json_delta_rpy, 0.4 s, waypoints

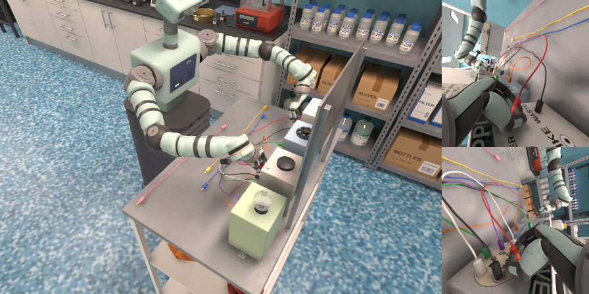R 647 -238 114, 43 8 -90, -19 98 0, 2, tips 16 29 90, 16 48 91, 5 38 54. L 644 109 104, 44 -10 -89, 22 98 0, 2, tips 16 -29 90, 15 -48 91, 6 -38 53. Base. Camera 888 -904 864, -39 62 -68, 84 55 1

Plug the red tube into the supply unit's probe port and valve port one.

{"right": {"position": {"x": 9.0, "y": -1.1, "z": -0.4}, "rotation": {"roll": 0.0, "pitch": 0.2, "yaw": 2.7}, "grip": 0.00, "thumb": {"thumb_x": 1.5, "thumb_y": 20.4, "thumb_z": -12.8}, "index": {"index_x": 3.9, "index_y": -19.9, "index_z": -14.9}, "middle": {"middle_x": 0.0, "middle_y": -0.2, "middle_z": -0.7}}, "left": {"position": {"x": 9.0, "y": 1.0, "z": -0.7}, "rotation": {"roll": 0.2, "pitch": 0.1, "yaw": -2.8}, "grip": 0.00, "thumb": {"thumb_x": 1.1, "thumb_y": -20.4, "thumb_z": -12.8}, "index": {"index_x": 5.0, "index_y": 18.8, "index_z": -13.8}, "middle": {"middle_x": 0.0, "middle_y": 0.0, "middle_z": 0.1}}, "base": {"forward": -0.1, "left": 0.0, "turn_left": 0.0}}
